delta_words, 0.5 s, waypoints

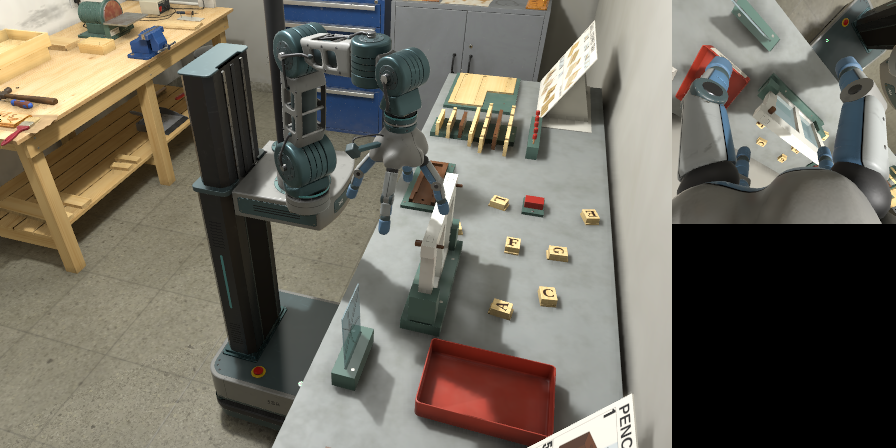R 103 630 925, 0 100 0, 33 0 94, 160, tips 0 -93 158, 93 0 158, 0 93 158, -93 0 158. Base. Camera 1758, -2 60 80, 100 3 0

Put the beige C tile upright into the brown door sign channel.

R right 44 away 2 cw 2 close 16t500512500i488500500m500488500r512500500 B500500500
